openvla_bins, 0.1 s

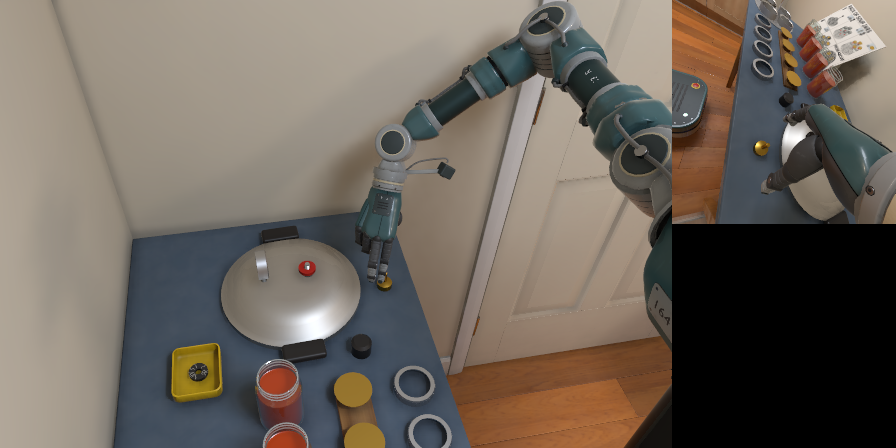R 93 62 1166, -2 72 70, -28 67 -69, 96, tips 16 -12 123, 23 104 125, 6 106 126, -10 40 66, -21 39 60. Base. Camera 944, 0 -71 -70

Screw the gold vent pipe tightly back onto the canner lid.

129 136 133 128 128 128 239 128 133 128 128 123 128 128 123 128 128 128 128 128 128 128 128 128 128
